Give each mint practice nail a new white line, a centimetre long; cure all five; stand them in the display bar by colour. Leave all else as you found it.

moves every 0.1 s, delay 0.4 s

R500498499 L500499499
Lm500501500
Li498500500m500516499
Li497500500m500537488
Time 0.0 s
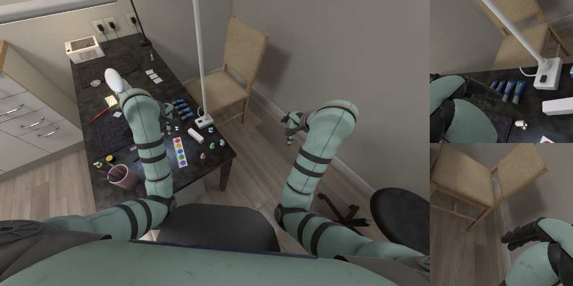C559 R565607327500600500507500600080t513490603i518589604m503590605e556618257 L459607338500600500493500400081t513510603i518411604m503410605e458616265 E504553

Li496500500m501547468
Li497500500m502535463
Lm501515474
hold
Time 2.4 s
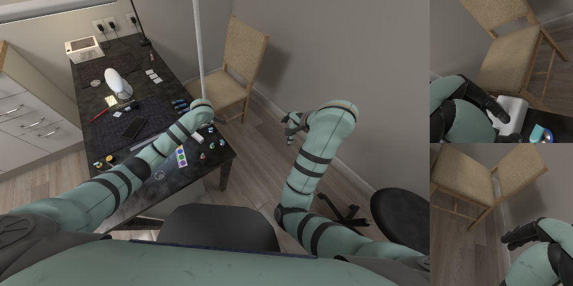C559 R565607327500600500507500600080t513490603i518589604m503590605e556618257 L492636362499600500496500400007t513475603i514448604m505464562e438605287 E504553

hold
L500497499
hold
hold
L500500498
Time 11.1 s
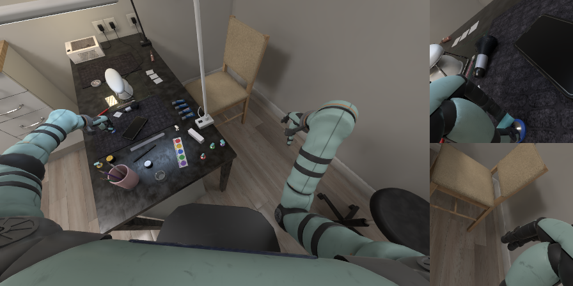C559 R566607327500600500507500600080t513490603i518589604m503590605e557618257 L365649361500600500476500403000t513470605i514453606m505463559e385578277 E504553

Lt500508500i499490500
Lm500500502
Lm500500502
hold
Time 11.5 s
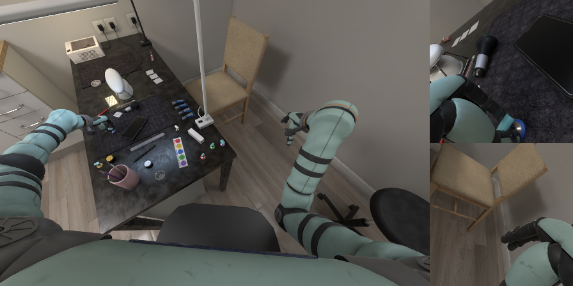C559 R566607327500600500507500600080t513490603i518589604m503590605e557618257 L365649361500600500476500403003t513472605i514451606m505463559e385578277 E504553

hold
hold
hold
hold
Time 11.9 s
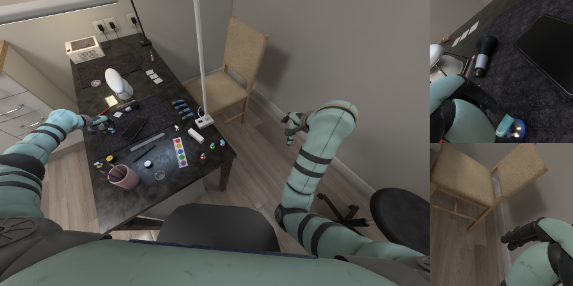C559 R566607327500600500507500600080t513490603i518589604m503590605e557618257 L365649361500600500476500403015t513480605i513441606m505464562e385578277 E504553

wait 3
L501490498
L501478498
L500470499
L497468500
L496476500
L499488499
hold
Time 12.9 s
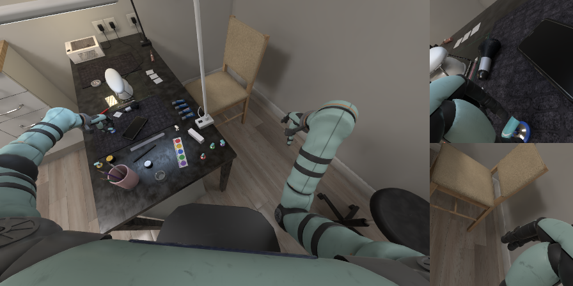C559 R566607327500600500507500600080t513490603i518589604m503590605e557618257 L365645361500600500476500403015t513480605i513441606m505464562e382575275 E504553

L501498499
hold
L501498493500501500500
L501498482500502500500
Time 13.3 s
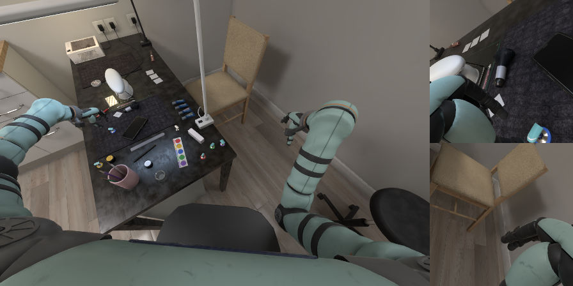C559 R566607327500600500507500600080t513490603i518589604m503590605e557618257 L364636362500600500476500403015t513480605i513441606m505464562e379570274 E504553

L501498470500503500500e483489473
L502498460500504500500
L502499455500504499500
L501499453500504499500
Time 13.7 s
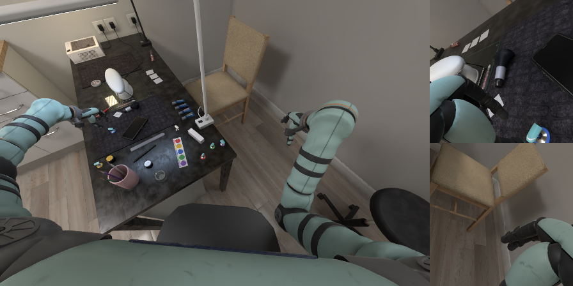C559 R566607327500600500507500600080t513490603i518589604m503590605e557618257 L364636360500600500476500403015t513480605i513441606m505464562e378570272 E504553

L502499452500504499500
L502499452499504499500
L501499455499504500500
L501499461500504500500
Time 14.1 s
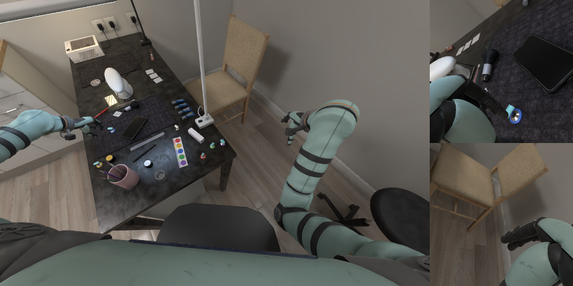C559 R566607327500600500507500600080t513490603i518589604m503590605e557617258 L364635345500600501471500404015t513480605i513441606m505464562e370563257 E504553

L501499469500503499500e498489481
L501499477499502499500
L501499486
L501499494500501500500
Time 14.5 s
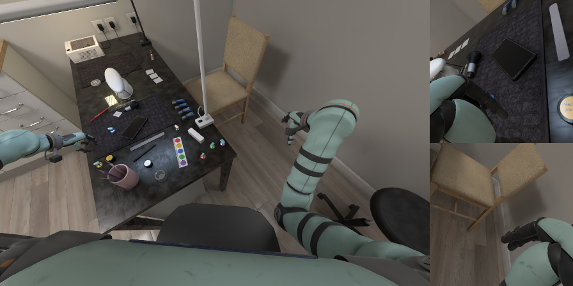C559 R566607327500600500507500600080t513490603i518589604m503590605e557617258 L364636325500600500465500406015t513480605i513441606m505464562e366554242 E504553

L501498498
hold
hold
L501499499500508500500t500499500i500502500
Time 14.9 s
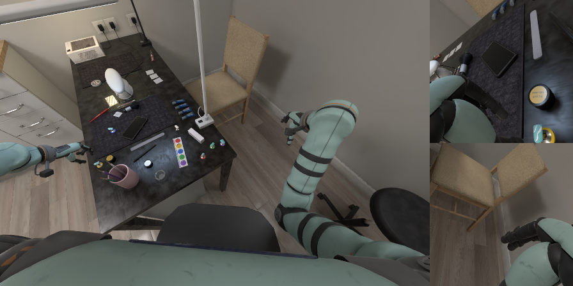C559 R566607328500600500507500600080t513490603i518589604m503590605e557618258 L365636315500600500462500407015t513480605i513441606m505464562e366550236 E504553

L501499499500516500500
L501499499500518500500
L502500498500518500500
L502500499500518500500
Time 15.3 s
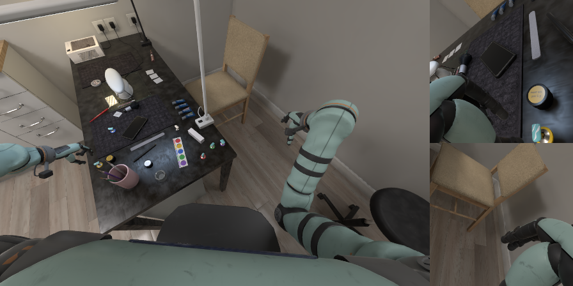C559 R566607328500600500507500600080t513490603i518589604m503590605e557618258 L365636314500600500460500408015t513480605i513441606m505464562e366550236 E504553

L502499499500518500500e503518508
L502499498500518500500
L501500498500518500500
L501500499500517501500
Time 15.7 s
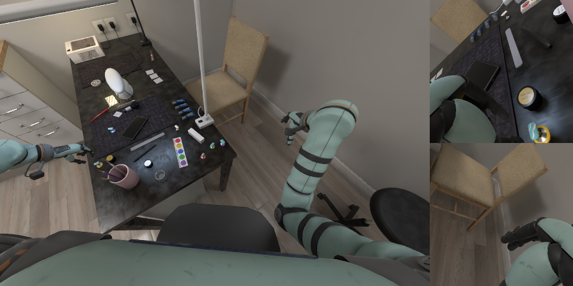C559 R566607328500600500507500600080t513490603i518589604m503590605e557618258 L365637314501600500437500423014t513479605i513442606m505464562e366558236 E504553

L501500499500517501500
L501499499500518500500
L502499499499518500500
L501499499499518500500
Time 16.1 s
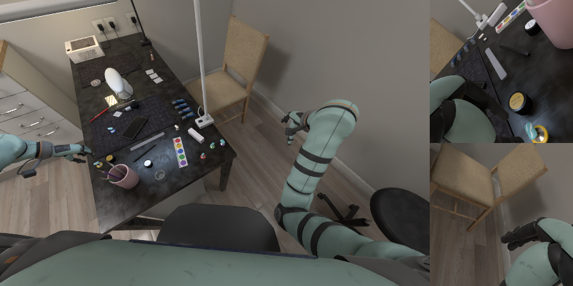C559 R566607327500600500507500600080t513490603i518589604m503590605e557618258 L365638314501600500418501443014t513479605i513442606m505464562e368564240 E504553

L501500499500518500500
L502500499500518501500
L502499498500518501500
L502499498500518500500
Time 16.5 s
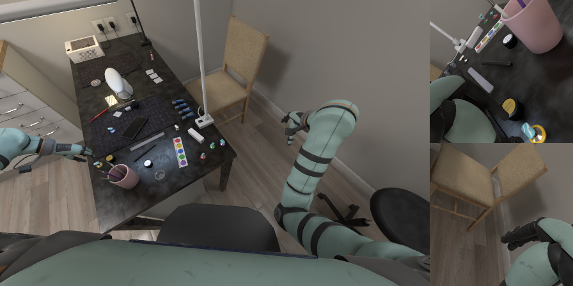C559 R566607327500600500507500600080t513490603i518589604m503590605e557618258 L365638314501600500405501468014t513479605i513442606m505464562e369568246 E504553

L501499499500518500500
L501499499500518501500
L502500499500518501500
L502500499499518500500
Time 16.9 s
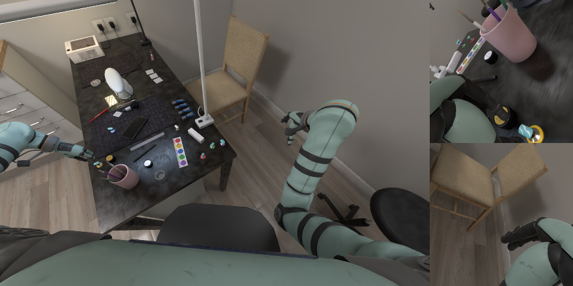C559 R566607327500600500507500600080t513490603i518589604m503590605e557618258 L366639314501600500400501495014t513479605i513442606m505464562e371571253 E504553

L502499499500518500500
L502499499500518501500
L501499498500518501500
L501499499500517500500
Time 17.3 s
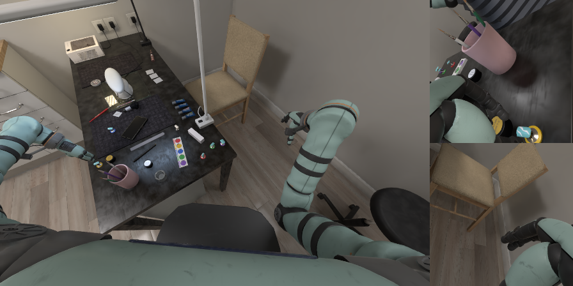C559 R566607327500600500507500600080t513490603i518589604m503590605e557618258 L366640314501600500403500523014t513479605i513442606m505464562e374573260 E504553

L502500499500518500500
L502500499500518500500
L502499499500518500500
L502499498500518501500e502498508
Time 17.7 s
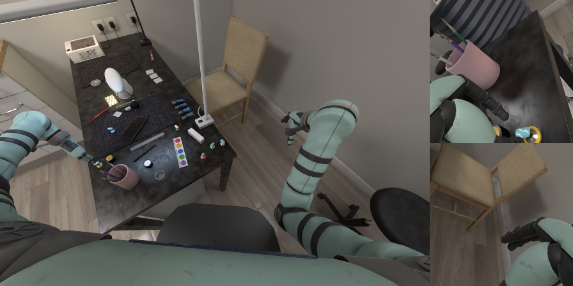C559 R566607327500600500507500600080t513490603i518589604m503590605e557618257 L366640313500600500413500549014t513479605i513442606m505464562e376574265 E504553

L502500498500518501500
L501499498500518500500
L501500499500518500500
L502501499500518500500
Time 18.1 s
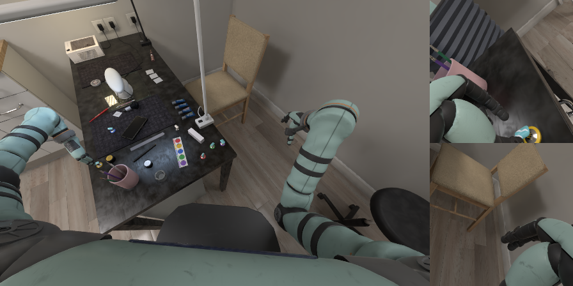C559 R566607327500600500507500600080t513490603i518589604m503590605e557618257 L366641313501600500430501571014t513479605i513442606m505464562e378575269 E504553

L502504499500516500500
L501510499500511501500
L501515499
L502514499500501500500
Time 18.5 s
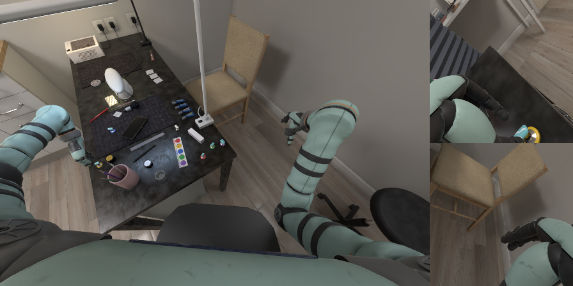C559 R566607327500600500507500600080t513490603i518589604m503590605e557618257 L366642313500600500452500588014t513479605i513442606m505464562e379574271 E504553

L501509499
hold
L501499498
hold
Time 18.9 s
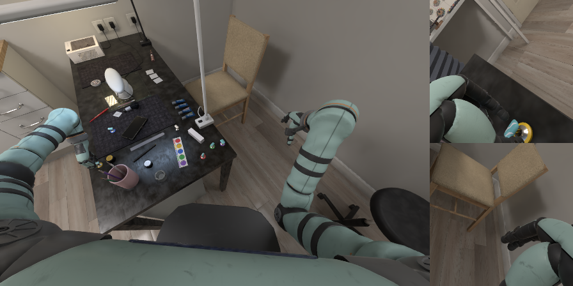C559 R566607327500600500507500600080t513490603i518589604m503590605e557618257 L367647313500600499464501593014t513479605i513442606m505464562e381578272 E504553

hold
Lt500497500i500504500
Lt500495500i500506500
Lt500495500i500506500
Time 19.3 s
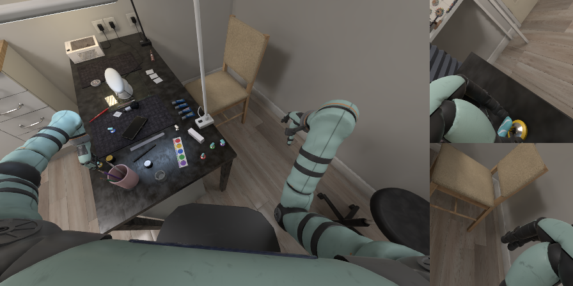C559 R566607327500600500507500600080t513490603i518589604m503590605e557618257 L367649313500600499465501594014t513479605i513442606m505464562e383580273 E504553

Lt500495500i501507500
Lt500495500i501507500
Lt500495500i501507500
Lt500495500i501507499
Lt500498500i500504499
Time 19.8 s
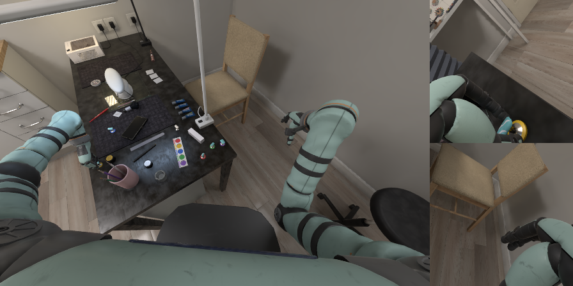C559 R566607327500600500507500600080t513490603i518589604m503590605e557618257 L367649313500600499465501593007t513475605i513447606m505464562e383580273 E504553

Lt500496498i500505498m500500499
Lm500500498
hold
Lm500500498
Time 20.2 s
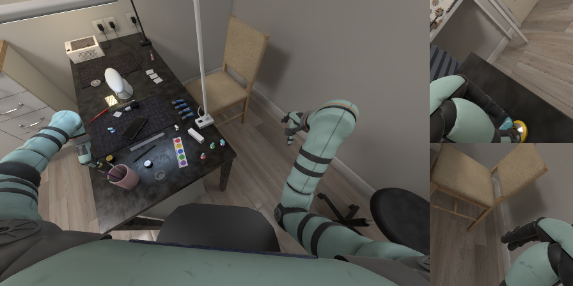C559 R566607327500600500507500600080t513490603i518589604m503590605e557618257 L367649313500600499464501593000t513471605i514454606m505464562e383580273 E504553

hold
hold
L502487500500499500500
L504478503500496500500
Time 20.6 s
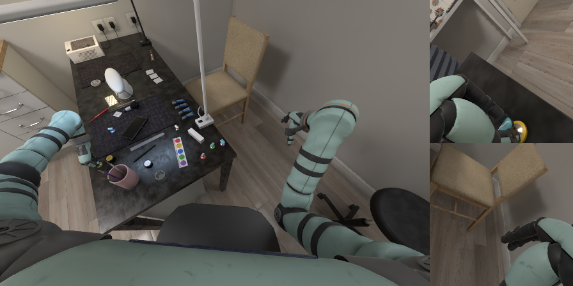C559 R566607327500600500507500600080t513490603i518589604m503590605e557618257 L367649313500600499464501593000t513471604i514455606m505463560e383580273 E504553

L509480509500491500500
L514486516500485500500
L516490518500482500500
L516494519500482500500
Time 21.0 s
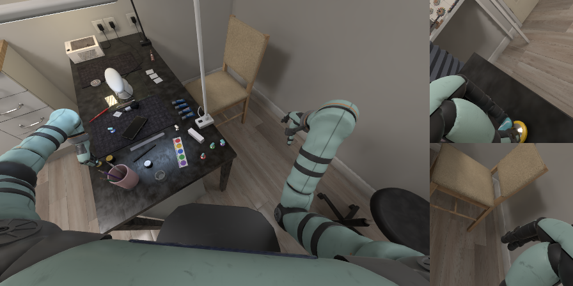C559 R566607327500600500507500600080t513490603i518589604m503590605e557618257 L367646313500600499463501593000t513471604i514455606m505463559e382579272 E504553

L516496518500483500500
L516496518501482500500
L516497518501482500500
L517497518500483500500
